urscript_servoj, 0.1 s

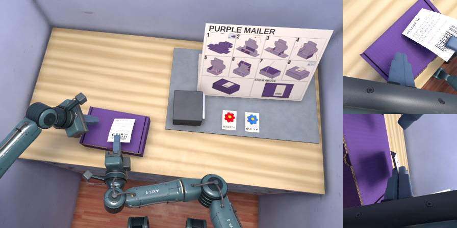R joints 63 -12 -82 94 -8 -98 -11, 477 169 145, 94 11 -32, 32 3 95, 0. L joints -55 128 50 89 129 -58 -43, 539 252 153, 21 -41 -89, -90 -43 -1, 0. Torso joints 345. Base. Camera 286 -24 1026, 31 1 -95, 3 -100 -1
servoj([1.1078, -0.2050, -1.4384, 1.6406, -0.1465, -1.7110, -0.2000]) # right
rq_move(254) # right
servoj([-0.9656, 2.2421, 0.8725, 1.5608, 2.2549, -1.0050, -0.7476]) # left
rq_move(255) # left
set_torso([0.345])
set_base([0.000, 0.000, 0.0000])

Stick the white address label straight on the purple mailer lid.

servoj([1.0857, -0.3231, -1.5402, 1.4478, -0.3223, -1.7424, -0.0705]) # right
rq_move(255) # right
servoj([-0.9653, 2.2434, 0.8725, 1.5614, 2.2546, -1.0045, -0.7462]) # left
set_base([0.000, 0.000, 0.0002])
